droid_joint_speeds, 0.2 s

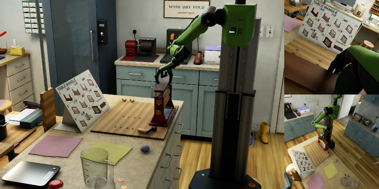R joints -24 45 136 -104 109, 321 -385 240, 21 -1 -98, 12 -99 4, 50, tips 14 12 124, 23 78 125, 6 78 125, -10 43 56. Torso joints 942. Base. Camera 2238 272 889, -87 -36 -34, -38 92 -1

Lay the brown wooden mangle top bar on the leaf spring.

[-0.03, 0.01, -0.01, 0.03, 0.02, 0.63, 0.000, 0.000, 0.000, 0.000, 0.000, 0.000, 0.000, 0.000, 0.000, 0.000, 0.000, 0.000, 0.000, 0.000, 0.000, 0.00]
